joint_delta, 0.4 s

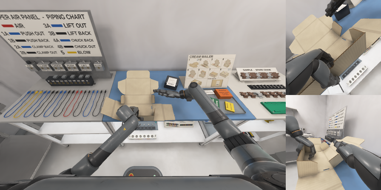R joints 24 38 -18 79 106 -69 -40, 562 -147 943, -26 60 -76, 62 71 34, 28, tips 58 103 74, 33 143 96, 6 153 101, -22 145 97. L joints 2 18 -42 112 -3 -74 39, 465 54 880, -10 -3 -99, -98 16 9, 33, tips 17 -21 123, 26 -71 124, 6 -72 123, -14 -68 121. Torso joints 763. Base. Head 0 49. Camera 126 -1 1515, 66 0 -75, 0 -100 0

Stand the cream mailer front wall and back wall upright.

R561421466377475507441500t500500500i500500500m500500500r500499501 L501498498488506497499503t500503500i500500501m500498501r500500500 B500500500 E500500
